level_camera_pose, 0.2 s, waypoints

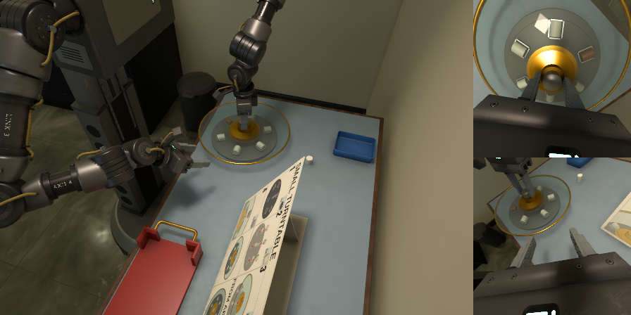R -134 756 675, 64 60 48, 60 0 -80, 68. L 2 804 873, 0 100 0, -5 0 100, 43. Base. Camera 1665, -2 75 66, 100 3 0
R467689419564560548560500420068 L501701468500600500495500600043 B500500500

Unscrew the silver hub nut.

L501701468500600500495500600022
